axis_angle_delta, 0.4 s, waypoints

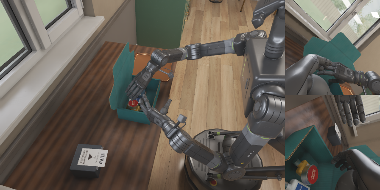R 617 63 833, 54 8 -84, 9 98 15, 70, tips 14 6 124, 22 92 126, 4 90 126, -12 88 122, -28 91 109. L 483 162 924, 15 -99 -6, -98 -14 -12, 96, tips 15 12 123, 21 -106 124, 4 -106 125, -13 -107 122, -28 -104 102. Base. Camera 387 760 1590, 18 -66 -73, -97 -25 -2

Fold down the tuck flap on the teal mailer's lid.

right position: -0.4 -2.5 2.5; rotation: 0.76 0.23 -0.60 18.0; gripper: 9.6; thumb: 0.1 -1.8 -0.1; index: 0.0 1.4 -0.1; middle: 0.0 1.6 0.0; ring: 0.0 1.9 0.0; little: 0.0 1.3 -0.7
left position: 1.6 -0.9 1.1; rotation: 0.71 -0.48 0.51 11.4
base: 0.0 0.0 0.0
